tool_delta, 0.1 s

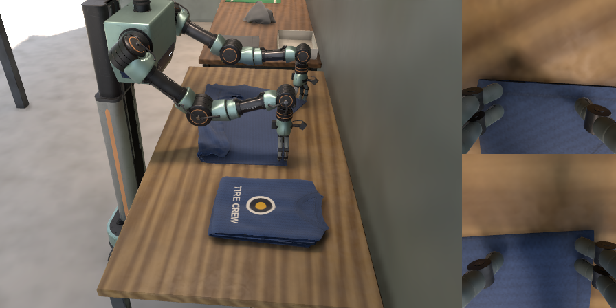R 201 896 1285, 2 100 0, -6 0 -100, 71, tips 0 -44 146, 12 43 146, -12 44 147. L 321 897 1695, 1 100 0, -57 1 -82, 71, tips 0 45 145, 12 -44 147, -12 -43 147. Base. Camera 924, 0 58 82, 100 0 0

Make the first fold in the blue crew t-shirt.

R499500506500499500501t500500500i500500500m500500500 L500500506499499500500t500500500i500499500m500500500 B500500500
